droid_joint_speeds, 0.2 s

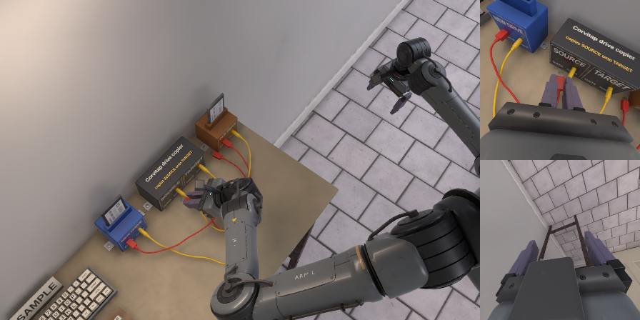R joints 17 -5 -7 88 11 -101 77, 536 -163 963, 6 9 -99, -98 -18 -7, 94. L joints 21 62 -58 95 -5 -64 -69, 498 498 926, 51 54 -67, 72 -70 -1, 16. Torso joints 577. Base. Camera -33 632 2144, 42 -23 -88, -45 -89 2

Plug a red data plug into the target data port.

[0.00, 0.00, 0.00, 0.00, 0.00, 0.00, 0.00, 0.00, 0.21, 0.06, -0.36, 0.07, 0.27, 0.47, -0.51, 1.00, 0.000, 0.000, 0.000, 0.00]
